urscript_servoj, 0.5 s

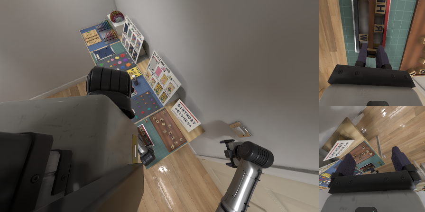R joints 48 6 -56 85 43 -107 58, 518 8 1169, 0 0 -100, 0 -100 0, 94. L joints -22 10 -53 97 -19 -101 -16, 68 84 894, -13 40 -91, 95 32 0, 25. Torso joints 732. Base. Head 85 68. Camera 165 57 1776, 3 37 -93, 100 -9 0
servoj([0.8333, 0.1099, -0.9781, 1.4751, 0.7519, -1.8617, 1.0076]) # right
rq_move(0) # right
servoj([-0.3804, 0.1679, -0.9205, 1.6950, -0.3330, -1.7549, -0.2809]) # left
rq_move(188) # left
set_torso([0.732])
set_base([0.000, 0.000, 0.0000])
set_head([1.4838, 1.1856])

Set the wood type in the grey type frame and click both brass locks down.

servoj([-0.2113, 0.4381, -1.3477, 1.7813, -0.4618, -1.5869, -0.8671]) # left
rq_move(206) # left
